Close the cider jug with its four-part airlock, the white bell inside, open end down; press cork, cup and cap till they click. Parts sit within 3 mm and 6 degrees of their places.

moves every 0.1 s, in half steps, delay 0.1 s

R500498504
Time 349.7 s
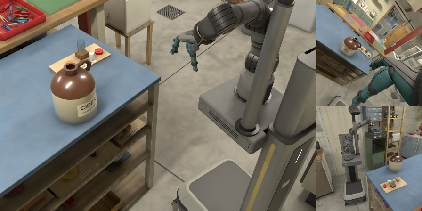C544 R529675480500600500440500580081t513490603i518589604m503590605e590661518

B503504504
B510513513
B518525525
B526536536
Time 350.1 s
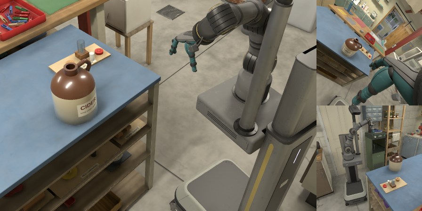C544 R527675478500600500438500579081t513490603i518589604m503590605e588661517

B532544543
B534547547
B533546547
B530542542
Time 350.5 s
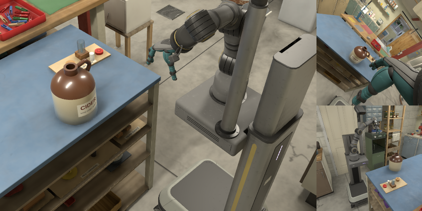C544 R511675466500600500429500570081t513490603i518589604m503590605e568661513

B524533533
B516521521
B506509509
hold
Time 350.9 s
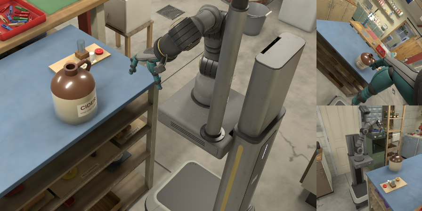C544 R501675457500600500423500564081t513490603i518589604m503590605e552661508

hold
hold
hold
hold
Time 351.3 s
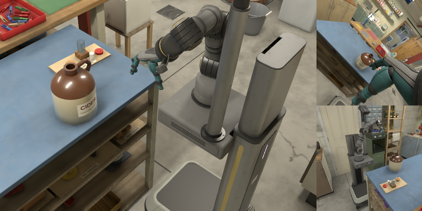C544 R502675457500600500423500564081t513490603i518589604m503590605e553661507

hold
R490488516t500503501i500497501m500497500
R481478532t500509501i500491501m500491500
R463476559t500512501i500489501m500488500
R449482581t500506501i500496500m500498500
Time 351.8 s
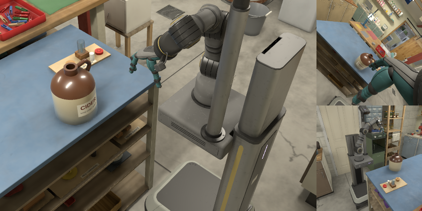C544 R501673459500600500423500564079t513493604i518585605m503586605e552661508

R436490599500494500500t501520501i500487501m500494500
R430494609500490500500t500502500i500498500m500497500
R428496611500486500500t500513500i500492500m500494500
R426498613500484500500t499493499i500504499m500499500
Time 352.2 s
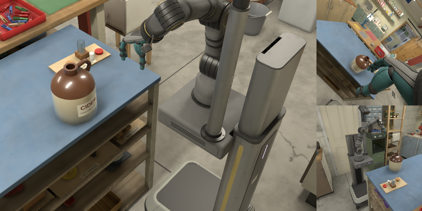C544 R489671476500600500421500561055t513508606i518573606m503577605e555656521

R426498613500484500500t500507499i500495500m500495500
R426500615500484502500t500492499i500504499m500501500
R426502615500484502500
R426506613500484502500
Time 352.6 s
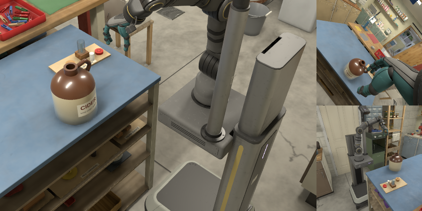C544 R478671493501600500416500554051t513509605i518572606m503574605e557655527

R428516611500484500500i500502500
R430530609500484500500
R434548603500484502500
R438562599500484502500
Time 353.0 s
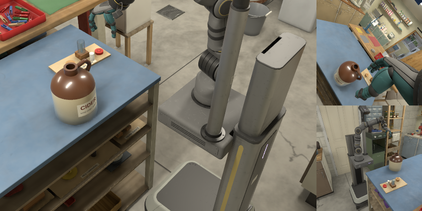C544 R466674512501600500411501545062t513502605i518577605m503577605e558655531

R442574593500484502500
R443584589498484500500
R445588585498484500500
R445590583498484502500
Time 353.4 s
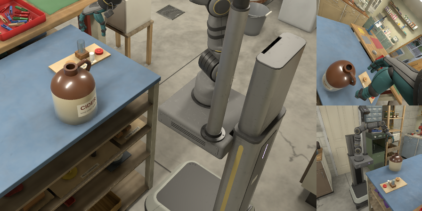C544 R455686529501600500407500536062t513502605i518577605m503577605e557655533

R445590583500484502500
R445590583500486502500
R447590583500486500500
R445590583500484500500
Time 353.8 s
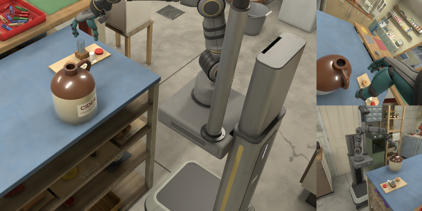C544 R445704545500600500404500526062t513502605i518577605m503577605e548657533

R445590583500484500500e426526505
R445590583500484502500e422534513
R447592581500484502500
R447592581500484502500
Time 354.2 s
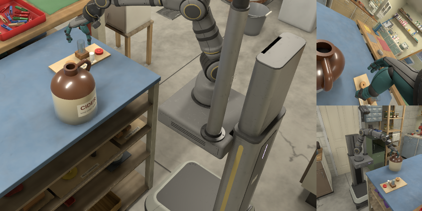C544 R437717558501600500402501518062t513502605i518577605m503577605e538660534

R445592581500484502500
R445592581498484502500
R449596577498486500500
R453598571498490500500
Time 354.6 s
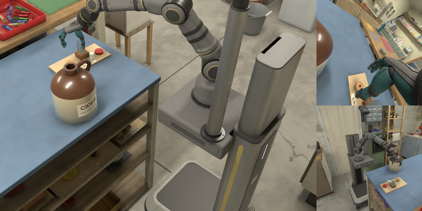C544 R428733572500600501400500509062t513502605i518577605m503577605e524669542

R461596557
R469590545
R478572528
R486554518
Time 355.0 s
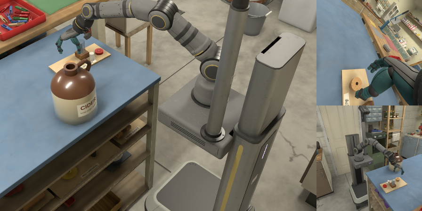C544 R421750583501600500400501504062t513502605i518577605m503577605e514682551

R492532510
R494520506
R496510504
R496506502
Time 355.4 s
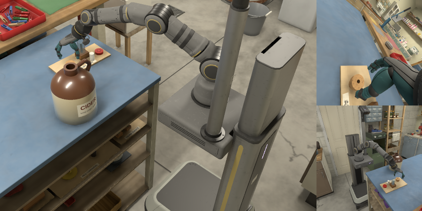C544 R419757586500600500400500504062t513502605i518577605m503577605e512687554

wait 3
R502498502
hold
hold
R504496502
hold
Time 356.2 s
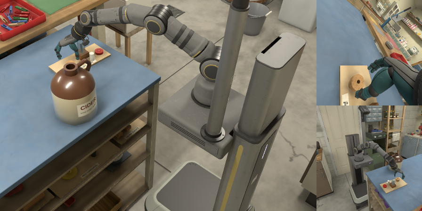C544 R418758586500600500400500504062t513502605i518577605m503577605e511688554

R502498502
hold
hold
hold
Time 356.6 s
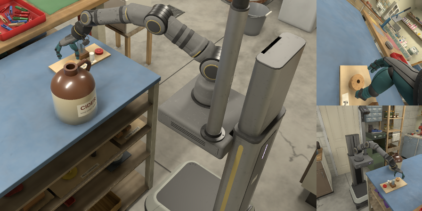C544 R418758586500600500400500504062t513502605i518577605m503577605e511688554

R504510498t500504500i500495500m500495500
R506522496
R506534496t500504500i500495500m500495500
R504536496t500504500i500495500m500495500
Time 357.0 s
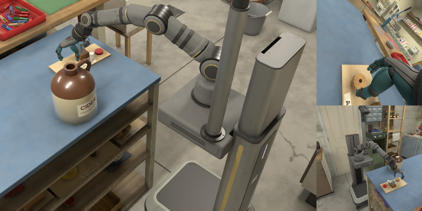C544 R419760586500600500400500504055t513505605i518572605m503572605e511688554

R504530498t500504500i500495500m500495500
R502520500t500504500i500495500m500495500
Rt500504500i500495500m500495500
Rt500504500i500495500m500495500
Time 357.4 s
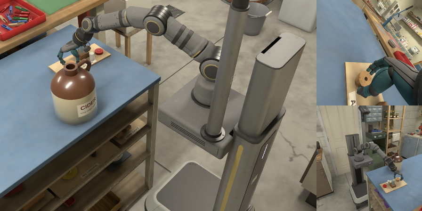C544 R419765585500600500400500504045t513509605i518566605m504567605e511690555

R500498500500500502500t500504500i500495500m500495500
Rt500504500i500495500m500495500
Rt500499500i500501500m500495500
Ri500501500m500495500
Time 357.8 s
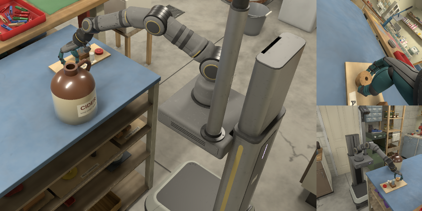C544 R419765585500600500400500504037t513511605i518562606m504560606e511690555

Rt500505499i500496499m500499499
Rt501516497i500490498m500497498
hold
Rt501516497i499490498m500495498
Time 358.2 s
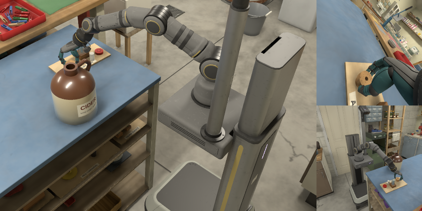C544 R419765585500600500400500504035t513513604i518561605m503560605e511690555

Rt501516498i499489498
R502492502
R502482502
R504462496
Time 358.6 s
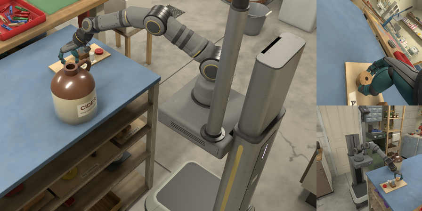C544 R419765585500600500400500504034t513513604i518561605m503560605e511689555

R506440486
R508418474500502500500
R513400460500506500500
R515392446500508498500
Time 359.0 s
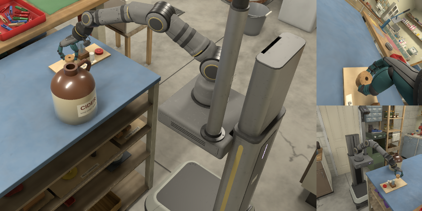C544 R420754582499600500400499505034t513513605i518561605m503560605e513685553

R519388440500508498500
R519388438500508498500t500518496i500488497m501494498e537448443
R519388438500508500500t501521495i499486496m501493498e537452445
R519388438500508500500t501523494i499485496
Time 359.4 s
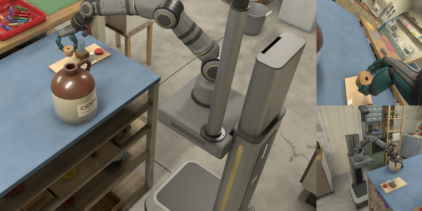C544 R422735572500600500400500510034t512514604i518561605m504560605e519674544

R519390438500508500500m500492498
R519392436500508498500t501520496i499487497m500493499
R519394432500506498500t501518496i499488497m500494498
R523404422500506500500t502517497i500489497m500494498
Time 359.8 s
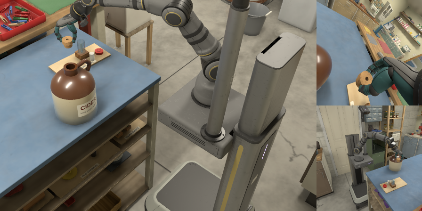C544 R425716560500600500401500515034t512514604i518561605m503560605e526667536

R526420410500508500500t502516497i500490498
R530446395500508500500
R532474387500508498500t501516497
R530498387500506498500t501517497i499489498
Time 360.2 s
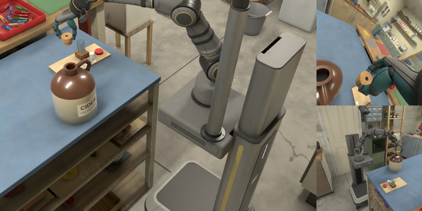C544 R430703544500600500402500519034t513514604i518561605m503560605e532663530

R528512398
R523514418500502500500t501519496i499487497
R517514440t502522495i499486496m501493498
R509510464t501516497i499490497m501495498
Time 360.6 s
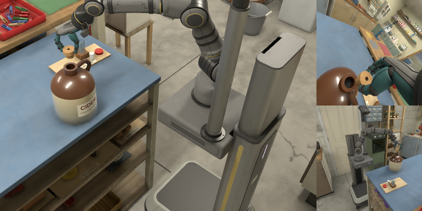C544 R434705526500600501402500522034t512514604i518560605m503560605e538661525

R504512486
R500508500m500495499
R498506506
R498504506
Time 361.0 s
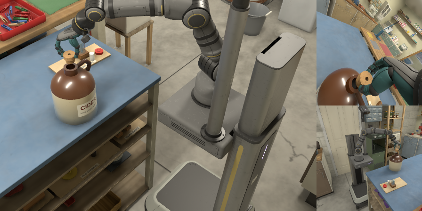C544 R434707523500600501402500522034t512514604i518561605m503560605e539660524

hold
hold
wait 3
R500510502494500492500
R498522504490500486500
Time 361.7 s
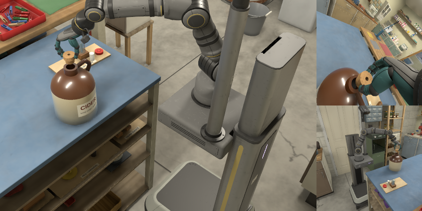C544 R434707523500600501402500522034t512514604i518561605m503560605e539661524

R494528506490500482500
R494528506494498484500
R496522504496486490500
R498514502496470496500
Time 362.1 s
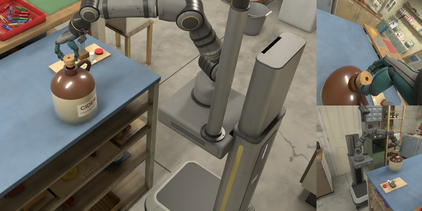C544 R434711523509599495403510521034t512514604i518561605m503560605e534663524

R498508504494460500500
R496504504494456504500
R498504502496454508500
R504504500498456514500
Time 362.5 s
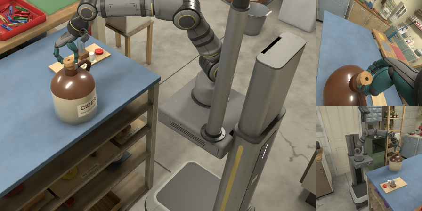C544 R433714524511599495401512501034t512514604i518561605m503560605e532663527

R508502500500458520500t502518496i500488497m501494498
R510502500500464520500t502521496i500487497m501493498
R508500502500476516500t501516497i499490498m500495498
Ri499490498
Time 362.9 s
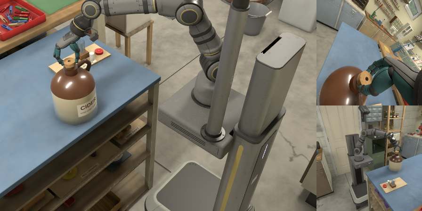C544 R434714523503600497403502475034t512514604i518560605m504560605e535661530

hold
hold
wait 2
R500500502t502519496i499488497m501494498
R500504502t502521496i499486497m501493498
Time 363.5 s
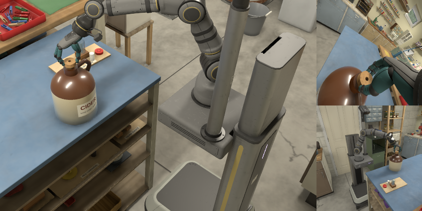C544 R434714523499600497404498471034t512514604i518561605m503560605e537661531

R500510502t502521495
R502512502
R502512502
R502512504
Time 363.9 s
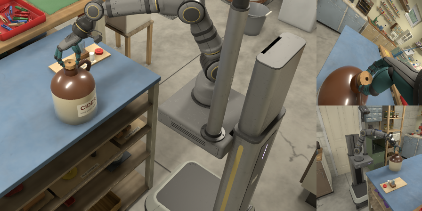C544 R434716523499600497404498471033t513514604i518560605m503560605e536661531

R500512504
R500514502
R500516502500500498500t502524494i499484495m500491497
R500520502t502527493i499482494
